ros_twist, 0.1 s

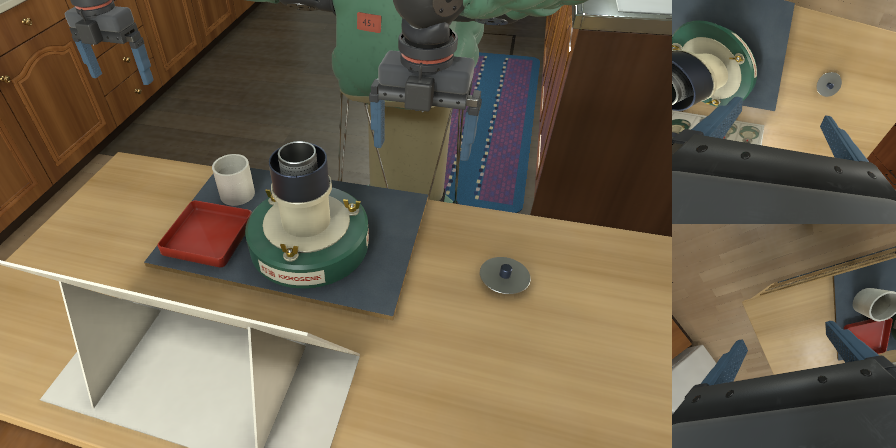R 653 -387 224, 0 0 -100, 0 100 0, 110. L 772 221 249, 0 0 -100, 0 100 0, 110. Camera 1367 336 663, -67 -29 -68, -34 94 -6

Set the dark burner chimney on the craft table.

right_twist: {linear: {x: 0.001, y: 0.001, z: 0.000}, angular: {x: 0.00, y: 0.00, z: 0.00}}
right_gripper: {position: 0.110}
left_twist: {linear: {x: 0.022, y: -0.239, z: 0.013}, angular: {x: 0.00, y: 0.00, z: 0.00}}
left_gripper: {position: 0.110}
